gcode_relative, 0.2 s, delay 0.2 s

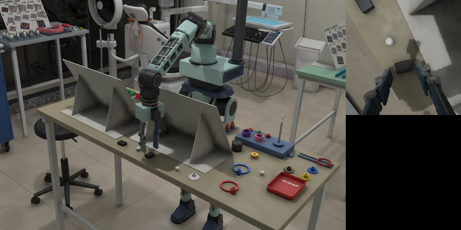R 653 203 912, 0 -1 -100, -98 21 0, 48. Base. Camera 1662 1149 1676, -70 -58 -41, -64 76 3

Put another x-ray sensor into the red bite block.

G91 G1 X0.0 Y0.3 Z-0.3
